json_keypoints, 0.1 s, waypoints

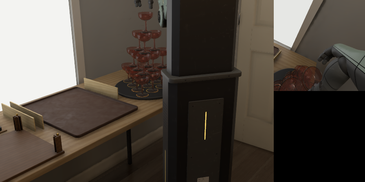R 699 6 1272, 1 0 -100, 92 40 1, 92, tips 19 1 149, 31 112 150, 8 112 150, -13 48 80. Camera -1223 453 1509, 92 -19 -35, -21 -98 -3
{"arm": {"points": [698.0, 6.2, 1391.6, 648.1, -16.4, 1271.0, 750.6, 28.7, 1272.1], "thumb": [19.4, 0.6, 149.0], "index": [31.0, 111.5, 150.1], "middle": [8.1, 111.9, 149.9], "ring": [-13.4, 48.4, 79.8]}}

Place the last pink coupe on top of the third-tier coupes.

{"arm": {"points": [693.4, 37.2, 1408.0, 635.3, 10.5, 1287.9, 751.9, 64.1, 1288.2], "thumb": [19.4, -9.6, 148.5], "index": [31.0, 120.7, 150.1], "middle": [8.1, 121.5, 149.9], "ring": [-13.3, 48.5, 80.0]}}
